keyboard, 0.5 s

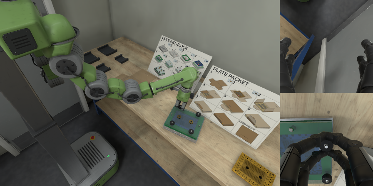R 252 763 635, 0 100 0, 50 0 87, 0, tips 19 -4 144, 18 2 145, -18 4 146, -18 -2 145. L -719 841 1044, 0 100 0, -100 0 1, 126, tips 18 74 147, 18 -74 147, -18 -74 147, -18 74 147. Base. Camera 832, 0 71 70, 100 0 0

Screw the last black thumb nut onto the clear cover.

R> d1 f1 e39
